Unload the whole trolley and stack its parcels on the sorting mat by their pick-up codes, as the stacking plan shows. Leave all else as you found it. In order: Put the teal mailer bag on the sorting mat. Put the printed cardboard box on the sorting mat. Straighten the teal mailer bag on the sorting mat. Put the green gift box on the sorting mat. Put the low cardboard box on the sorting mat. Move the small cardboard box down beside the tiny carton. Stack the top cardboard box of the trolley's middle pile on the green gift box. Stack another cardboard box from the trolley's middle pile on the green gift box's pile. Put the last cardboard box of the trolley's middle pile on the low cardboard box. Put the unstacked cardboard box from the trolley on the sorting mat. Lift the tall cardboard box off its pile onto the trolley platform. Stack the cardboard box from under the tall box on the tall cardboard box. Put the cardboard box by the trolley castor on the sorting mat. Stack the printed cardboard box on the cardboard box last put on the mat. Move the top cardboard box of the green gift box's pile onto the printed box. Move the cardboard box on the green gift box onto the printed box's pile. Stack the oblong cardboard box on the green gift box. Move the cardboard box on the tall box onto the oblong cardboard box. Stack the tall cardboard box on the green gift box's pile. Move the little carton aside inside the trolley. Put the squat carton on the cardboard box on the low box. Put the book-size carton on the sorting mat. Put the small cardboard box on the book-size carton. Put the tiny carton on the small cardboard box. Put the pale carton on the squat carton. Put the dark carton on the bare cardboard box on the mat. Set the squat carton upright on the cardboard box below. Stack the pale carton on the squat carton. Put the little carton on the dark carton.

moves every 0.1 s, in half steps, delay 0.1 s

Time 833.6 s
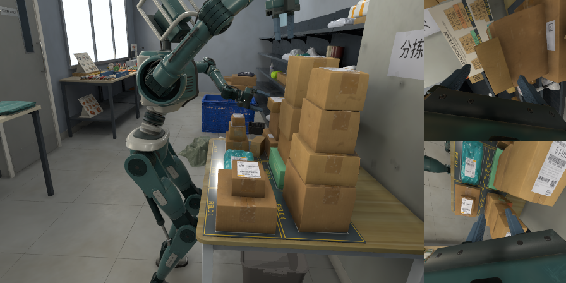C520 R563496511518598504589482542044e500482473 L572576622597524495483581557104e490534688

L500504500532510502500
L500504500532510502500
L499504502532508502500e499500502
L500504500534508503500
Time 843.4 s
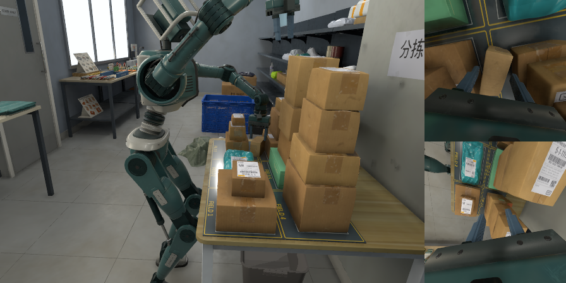C520 R563496511518598504589482542044e500482473 L563624607500600499409500542068e520542663

L500512500
L500512500
L500510500
L500510500
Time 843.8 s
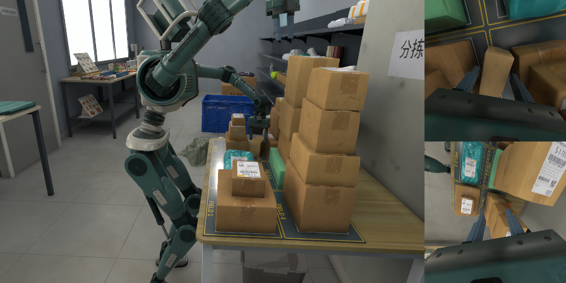C520 R563496511518598504589482542044e500482473 L563626607500600500409500542068e520543662

L500512500
L500512500
L500510500
L500508500
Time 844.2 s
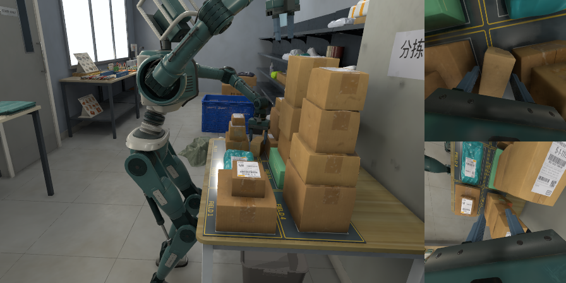C520 R563496511518598504589482542044e500482473 L563628607500600499409500542068e520544662

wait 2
L500500500
hold
L500500500500500500460
L500500500500500500460
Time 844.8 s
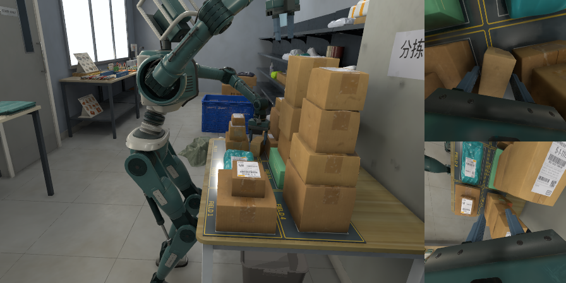C520 R563496511518598504589482542044e500482473 L563629607500600499409500542066e520545662

L500500500500500500460
L500500500500500500460
L500500500500500500490
L500500500500500500490
L500498500500500500490
L500494500
